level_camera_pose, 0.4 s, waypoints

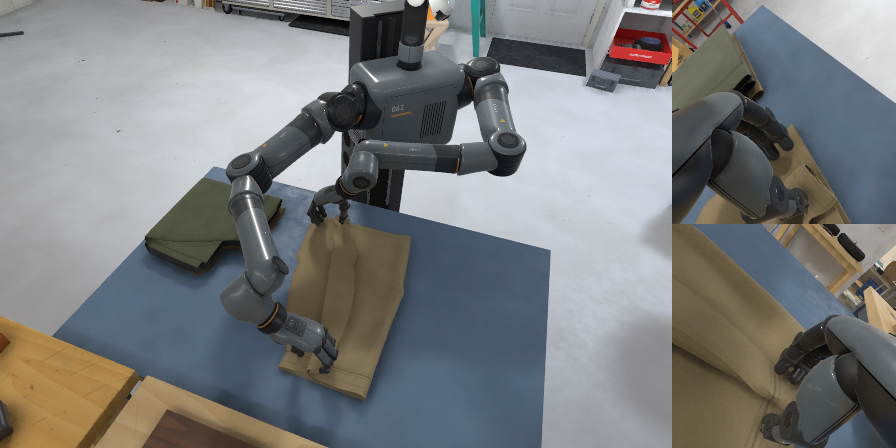R -46 872 499, 10 99 -4, 96 -11 -24, 41, tips 16 18 123, 26 75 125, 6 76 124, -15 75 121. L -9 869 923, 7 100 -3, 92 -7 -39, 40, tips 17 -18 124, 26 -75 124, 6 -75 124, -15 -75 121. Base. Camera 1701, 0 70 72, 100 0 0
R488718375510599496596489476041t500500500i500500500m500500500r500500500 L498717481507600497592493461040t500500500i500500500m500500500r500500500 B500500500

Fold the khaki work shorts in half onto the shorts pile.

R472718381503600500596497473041i500500499 L484718486495600502592506461040i500499501m500499500
